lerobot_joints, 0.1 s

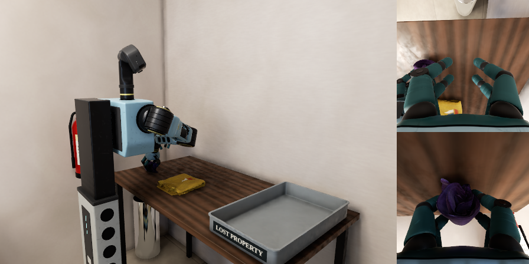R joints 65 -19 -101 71 63 -54 -79, 312 281 42, 4 45 -89, -100 9 0, 23, tips 18 -20 131, 19 20 131, -19 19 131, -19 -20 131. L joints 65 70 -69 103 -99 89 29, 457 353 136, 0 0 -100, 100 -3 0, 36, tips 18 26 131, 19 -26 131, -19 -26 131, -19 26 131. Torso joints 740. Base. Camera -481 -1139 562, 63 76 -18, 77 -64 0
{"right_j1.pos": 65.0, "right_j2.pos": -19.1, "right_j3.pos": -100.6, "right_j4.pos": 70.9, "right_j5.pos": 62.6, "right_j6.pos": -53.9, "right_j7.pos": -78.7, "right_grip.pos": 21, "right_thumb_x.pos": 18.4, "right_thumb_y.pos": -19.7, "right_thumb_z.pos": 130.7, "right_index_x.pos": 18.6, "right_index_y.pos": 20.0, "right_index_z.pos": 131.1, "right_middle_x.pos": -18.6, "right_middle_y.pos": 19.4, "right_middle_z.pos": 130.8, "right_ring_x.pos": -18.6, "right_ring_y.pos": -19.9, "right_ring_z.pos": 131.3, "left_j1.pos": 64.9, "left_j2.pos": 70.2, "left_j3.pos": -69.1, "left_j4.pos": 103.1, "left_j5.pos": -98.8, "left_j6.pos": 89.2, "left_j7.pos": 29.5, "left_grip.pos": 32, "left_thumb_x.pos": 18.3, "left_thumb_y.pos": 26.2, "left_thumb_z.pos": 131.2, "left_index_x.pos": 18.6, "left_index_y.pos": -26.1, "left_index_z.pos": 131.3, "left_middle_x.pos": -18.6, "left_middle_y.pos": -25.9, "left_middle_z.pos": 131.0, "left_ring_x.pos": -18.6, "left_ring_y.pos": 26.5, "left_ring_z.pos": 131.2, "t1.pos": 739.8, "forward.pos": 0.0, "left.pos": 0.0, "turn_left.pos": 0.0}

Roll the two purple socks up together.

{"right_j1.pos": 66.6, "right_j2.pos": -17.8, "right_j3.pos": -99.2, "right_j4.pos": 74.0, "right_j5.pos": 63.1, "right_j6.pos": -55.8, "right_j7.pos": -77.8, "right_grip.pos": 20, "right_thumb_x.pos": 18.4, "right_thumb_y.pos": -19.2, "right_thumb_z.pos": 130.6, "right_index_x.pos": 18.6, "right_index_y.pos": 19.1, "right_index_z.pos": 130.9, "right_middle_x.pos": -18.6, "right_middle_y.pos": 18.7, "right_middle_z.pos": 130.7, "right_ring_x.pos": -18.6, "right_ring_y.pos": -19.3, "right_ring_z.pos": 131.2, "left_j1.pos": 64.9, "left_j2.pos": 70.2, "left_j3.pos": -69.1, "left_j4.pos": 103.1, "left_j5.pos": -98.8, "left_j6.pos": 89.2, "left_j7.pos": 29.5, "left_grip.pos": 32, "left_thumb_x.pos": 18.3, "left_thumb_y.pos": 26.4, "left_thumb_z.pos": 131.2, "left_index_x.pos": 18.6, "left_index_y.pos": -26.7, "left_index_z.pos": 131.2, "left_middle_x.pos": -18.6, "left_middle_y.pos": -26.6, "left_middle_z.pos": 131.0, "left_ring_x.pos": -18.6, "left_ring_y.pos": 26.9, "left_ring_z.pos": 131.2, "t1.pos": 739.8, "forward.pos": 0.0, "left.pos": 0.0, "turn_left.pos": 0.0}
